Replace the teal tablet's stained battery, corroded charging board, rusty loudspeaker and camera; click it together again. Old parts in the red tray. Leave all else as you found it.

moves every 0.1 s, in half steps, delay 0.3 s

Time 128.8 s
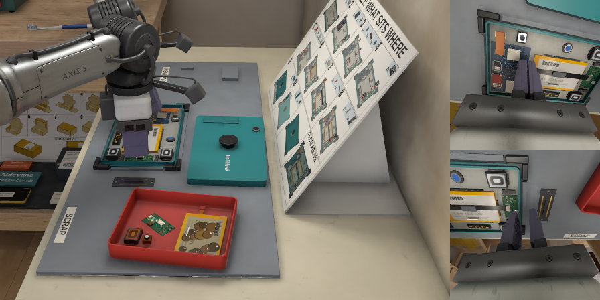C532 R465617433499600499511499401016e411569371 L468620474530596500499500400001e424567550

R500508485
hold
hold
hold
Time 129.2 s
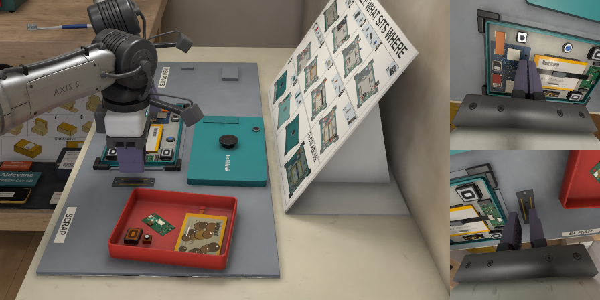C532 R465621426500600499499499400016e409570367 L467620474530596499499500400001e424568550

hold
R500508500 L500506500
R500516500 L500510502500502500500
R498522501 L500512502
R500520502 L500512500
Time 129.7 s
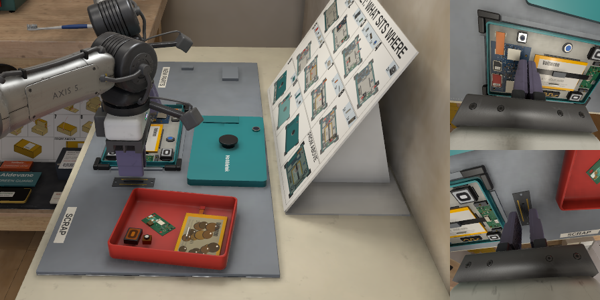C532 R465621426500600499499499400016e409570367 L468620474530596499499500400001e424568550

R500516500 L502512499e500500498
R500510500 L502510500e500498498
L500510500
R500504500 L500514500
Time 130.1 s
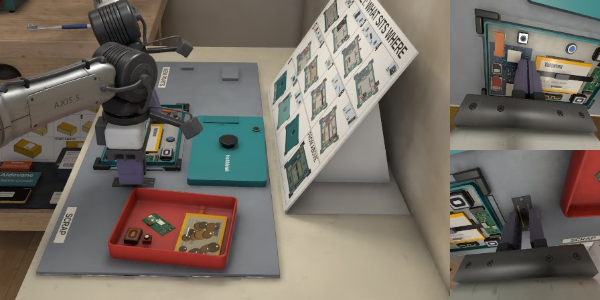C532 R465625426499600499499499400016e409572367 L468623474529596499498500400001e424569550

L500518500
L500522500
hold
hold
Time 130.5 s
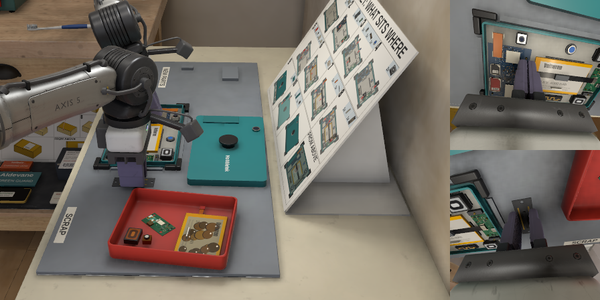C532 R465626426500600499499499400016e409572367 L468623474530596499498500400001e424569550

L500510500
L500502500
hold
L500500500
hold
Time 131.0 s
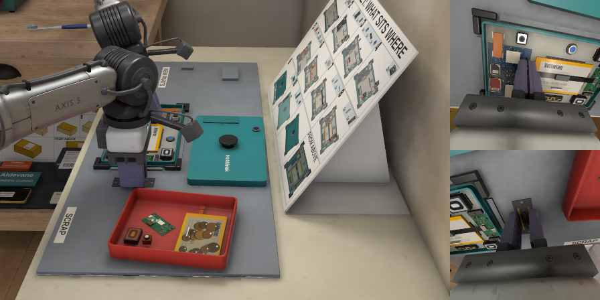C532 R465626426500600499499499400016e409572367 L468623474529596499498500400001e424569550

hold
R500500500500500498484
hold
hold
hold
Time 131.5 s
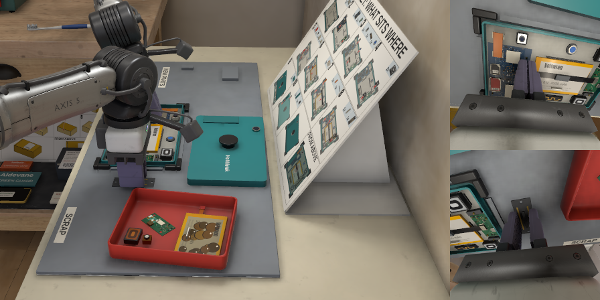C532 R465626426500600499499499400016e409572367 L467623474529596499498500400001e424569550

hold
hold
hold
hold
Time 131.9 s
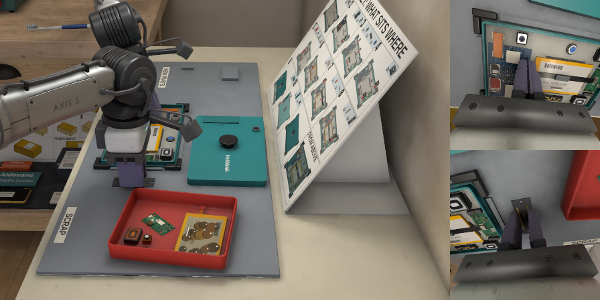C532 R465626426500600500499500400004e409572367 L467623474529596499498500400001e424569550

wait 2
L500500500500500500540
L500500500500500500540
L500500500500500500540
L500500500500500500540
L500500500500500500532
